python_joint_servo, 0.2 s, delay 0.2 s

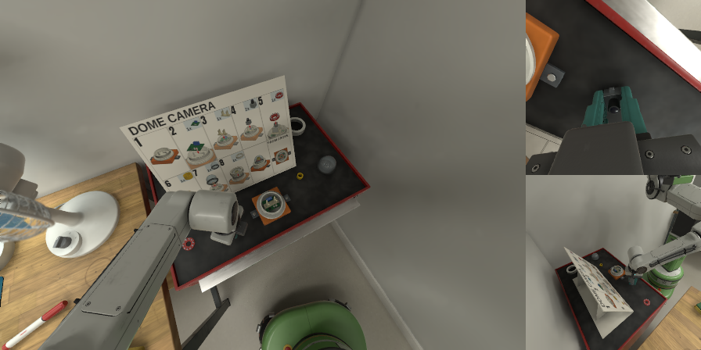R joints -94 83 122 105 -74 -62 101, 601 252 20, 0 0 -100, -88 48 0, 21. Torso joints 531. Base. Head -11 64. Camera 503 183 571, 43 -8 -90, -19 -98 0
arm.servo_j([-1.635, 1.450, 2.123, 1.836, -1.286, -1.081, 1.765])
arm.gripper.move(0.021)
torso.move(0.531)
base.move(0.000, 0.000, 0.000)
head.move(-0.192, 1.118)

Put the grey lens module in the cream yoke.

arm.servo_j([-1.640, 1.469, 2.108, 1.859, -1.300, -1.094, 1.759])
arm.gripper.move(0.013)
head.move(-0.193, 1.116)
